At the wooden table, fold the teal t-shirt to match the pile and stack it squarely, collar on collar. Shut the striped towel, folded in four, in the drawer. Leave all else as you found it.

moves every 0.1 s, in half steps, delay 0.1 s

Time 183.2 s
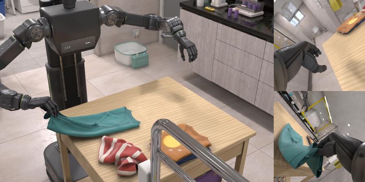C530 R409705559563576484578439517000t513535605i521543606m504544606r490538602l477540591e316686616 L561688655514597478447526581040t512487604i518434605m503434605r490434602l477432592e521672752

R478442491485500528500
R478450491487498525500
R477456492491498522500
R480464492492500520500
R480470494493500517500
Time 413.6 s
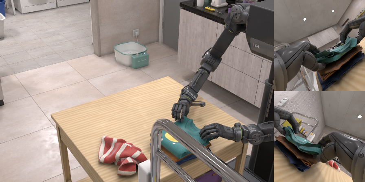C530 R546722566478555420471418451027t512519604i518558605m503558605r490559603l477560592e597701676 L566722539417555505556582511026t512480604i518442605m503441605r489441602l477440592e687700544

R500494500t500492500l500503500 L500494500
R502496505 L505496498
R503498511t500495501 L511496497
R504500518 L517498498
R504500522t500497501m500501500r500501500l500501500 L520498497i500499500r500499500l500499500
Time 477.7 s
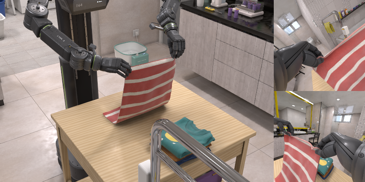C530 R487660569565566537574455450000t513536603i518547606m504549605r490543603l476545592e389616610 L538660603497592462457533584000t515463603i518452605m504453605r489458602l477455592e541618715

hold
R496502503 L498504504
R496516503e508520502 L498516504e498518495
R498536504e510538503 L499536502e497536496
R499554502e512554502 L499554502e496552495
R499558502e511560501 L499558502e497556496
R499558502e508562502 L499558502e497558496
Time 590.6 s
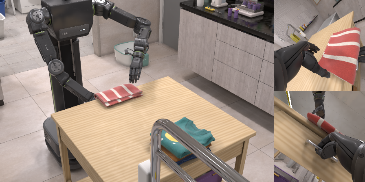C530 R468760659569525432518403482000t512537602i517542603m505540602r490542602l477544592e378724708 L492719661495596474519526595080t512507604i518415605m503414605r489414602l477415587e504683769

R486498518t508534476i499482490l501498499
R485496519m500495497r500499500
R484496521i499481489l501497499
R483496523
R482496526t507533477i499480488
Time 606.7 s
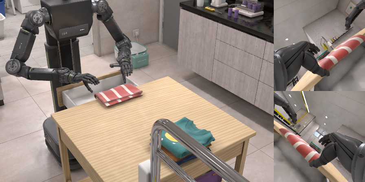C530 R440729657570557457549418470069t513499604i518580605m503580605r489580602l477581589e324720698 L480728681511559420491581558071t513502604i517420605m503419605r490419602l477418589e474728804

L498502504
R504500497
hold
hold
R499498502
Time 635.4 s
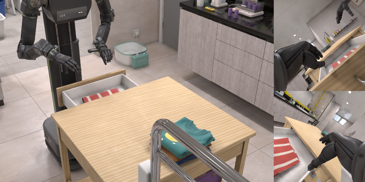C530 R411706662543590492580458456081t513490603i518588605m503589606r489590602l477585587e332707727 L448729734526565428478576561011t513472604i517450605m503447605r490448602l477446592e445691849

R487476491497498496500 L480512521485496494500t501485494i500508497m500505498
R489480492497498496500 L484510517488496496500t499501500i500501500m500503500
R494486495 L489508512492498498500t500495498i500503499m500502500
Lt500507502i500497501m500499501
Lt500501500i499500500
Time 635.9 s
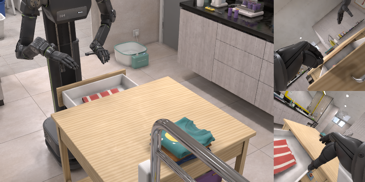C530 R409702660546589491579455458081t513490603i518588605m503589606r489590602l477585587e330706725 L445731738530557423479582553000t513465603i518454604m503451605r490451602l477449592e446691848

Lt501493498i500504499m500502500
Lt502485494i500508497m500504498
Lt501488495
Lt500508503i500497501m500499501
hold
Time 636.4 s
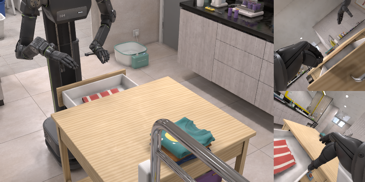C530 R409702660546588491579455458081t513490603i518588605m503589606r489590602l477585587e330706725 L444731738531556423479583552000t513460601i518454604m503454603r490451602l477449592e447692848

hold
L502500501t500504501
hold
hold
hold
R501500503 L500500500
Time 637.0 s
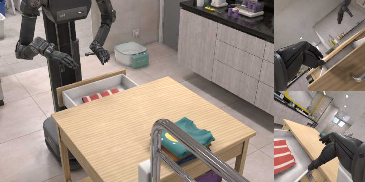C530 R409702660546588491579455458081t513490603i518588605m503589606r489590602l477585587e330706725 L445731738531556423479583552006t513470605i518452605m503452605r490451602l477449592e447692848

R501508503e502508501 L500508500e497508501
R500522500e500522500 L500522500e497522501
R500540500e499538502 L499538502e498538499
R500556500e500550504 L499554502e499550497
R499562502e499554506 L500562500e500558496
R499560502e500556504 L500562500e502558496
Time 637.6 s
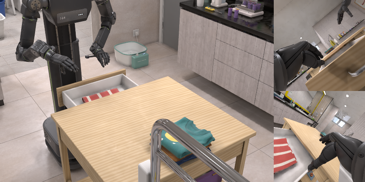C530 R409707660546588491579455458081t513490603i518588605m503589606r489590602l477585587e330711725 L445736738531556423479583552006t513470605i518452605m503452605r490451602l477449592e446696848

R500558500e499556502 L500560500e501558498
R500556500e500556500 L499556502e500556500
R500556500e500556500 L499556502e500556500
R499554502e500556500 L499554502e500556500
R499554502e500556500 L499556502e500556500
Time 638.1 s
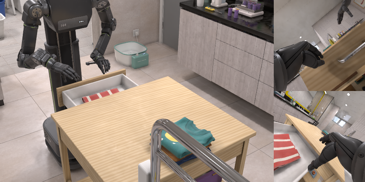C530 R409719660546588491579455458081t513490603i518588605m503589606r489590602l477585587e330722726 L445749738531556423479583552006t513470605i518452605m503452605r490451602l477449592e447708847

R499552502e500556500 L500552500e499556502
R500542500e501556494 L500544500e497552505
R500526500e501540494 Le497538505
Re500522496
L499504502
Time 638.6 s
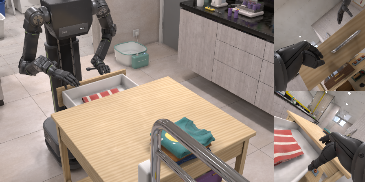C530 R409728660546588491579455458081t513490603i518588605m503589606r489590602l477585587e330733725 L445758738531556423479583552006t513470605i518452605m503452605r490451602l477449592e446718848

R499502502
hold
hold
hold
L501500498
L502502496498500499500
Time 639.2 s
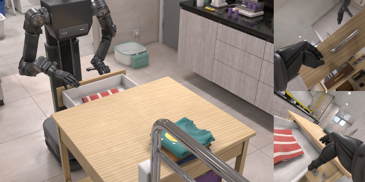C530 R409729660546588491579455458081t513490603i518588605m503589606r489590602l477585587e330734725 L445759738531556423479583552006t513470605i518452605m503452605r490451602l477449592e446719848

L502502496496500498500
L503502495
L503502495496500498500
L504502493496500498500
L505504491495500497500
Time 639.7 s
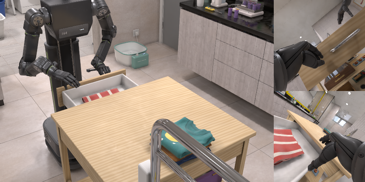C530 R409729660546588491579455458081t513490603i518588605m503589606r489590602l477585587e330734725 L445759737531554422480584550006t513470605i518452605m503452605r490451602l477449592e447720847

L506504489495500497500
L507504490494500499500
L507502490494500499500
L508504489495500497500
L510504485495500497500
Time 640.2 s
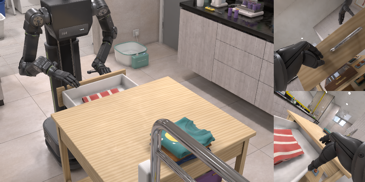C530 R409729660546588491579455458081t513490603i518588605m503589606r489590602l477585587e330734725 L446760735532551420481586547006t513470605i518452605m503452605r490451602l477449592e448722844

L509502482495500497500
L512502481
L512502481496500498500
L513502480
L514502478496500498500
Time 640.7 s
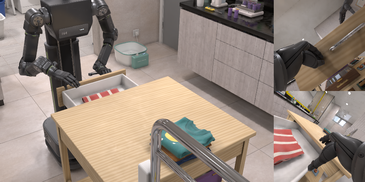C530 R409729660546588491579455458081t513490603i518588605m503589606r489590602l477585587e330734725 L449760731533548418483588544006t513470605i518452605m503452605r490452602l477449592e449724841

L517502475
L520502470
L522500466497500501500
L524500463
L527500462498500499500m500498501
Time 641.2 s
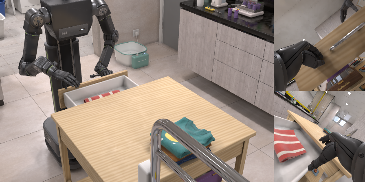C530 R409729660546588491579455458081t513490603i518588605m503589606r489590602l477585587e330734725 L452760726533546418483589543005t513470605i518452605m504453605r490452602l477449592e450726837

R500500500 L528500460498500499500r500498500
L529502459e505516469
L529500457498500499500e504516466
L530500455m499497501e505516464
L531500453498500499500r499498501e509514462
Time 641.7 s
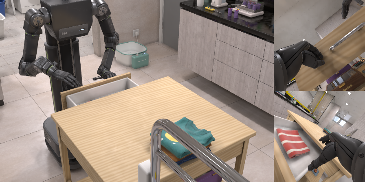C530 R409729660546588491579455458081t513490603i518588605m503589606r489590602l477585587e330734725 L458760718533545417484590541005t513470605i518452605m504453605r490452601l477449592e452729831

L531500453m499497502e512514461
L531500453m500497502e512512461
L531500453e512512461
L530498455m500497501r500499501e512510461
L529498457e513508462
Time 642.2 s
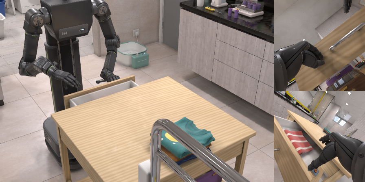C530 R409729660546588491579455458081t513490603i518588605m503589606r489590602l477585587e330734725 L464761709534544417484590541006t513470605i518452605m503452605r489451602l477449592e454732823

L529498457e513508462
L529498457e512508461
L529500459e512506461
L528500460e512506461
L528500460m500497501e512504461
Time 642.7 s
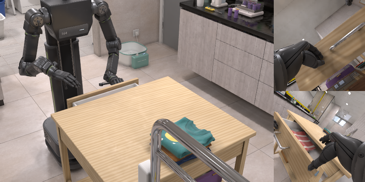C530 R409729660546588491579455458081t513490603i518588605m503589606r489590602l477585587e330734725 L469761700534544417484590541006t513470605i518452605m503452605r489451602l477449592e456733815

L528498460r500499500e512504461
L528498460e512502461
L527498462e512502461
L526498464e513502462
L526498464e512500464
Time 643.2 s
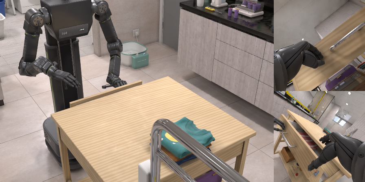C530 R409729660546588491579455458081t513490603i518588605m503589606r489590602l477585587e330734725 L475761692534544417484590541006t513470605i518452605m503452605r489451602l477449592e459734808

L524498463e511500463
L523498465m500497502e511498463
L522500466e511498463
L522498466e511498465
L521500468r501500500e511496465
